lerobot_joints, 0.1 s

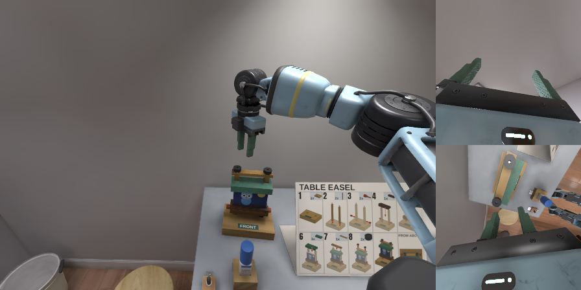R joints 123 41 -103 70 -76 96 114, 558 -331 368, 1 0 -100, -100 -6 -1, 41. L joints 105 31 -19 85 53 -78 50, 579 284 777, 93 -37 -4, 26 70 -66, 110. Torso joints 501. Base. Camera 119 -37 655, 81 -36 -46, -41 -91 0
{"right_j1.pos": 122.7, "right_j2.pos": 41.0, "right_j3.pos": -103.1, "right_j4.pos": 69.8, "right_j5.pos": -75.6, "right_j6.pos": 95.9, "right_j7.pos": 114.5, "right_grip.pos": 37, "left_j1.pos": 105.3, "left_j2.pos": 31.0, "left_j3.pos": -18.5, "left_j4.pos": 85.0, "left_j5.pos": 53.3, "left_j6.pos": -77.7, "left_j7.pos": 50.2, "left_grip.pos": 100, "t1.pos": 501.0, "forward.pos": 0.0, "left.pos": 0.0, "turn_left.pos": 0.0}

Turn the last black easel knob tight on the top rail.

{"done": true}
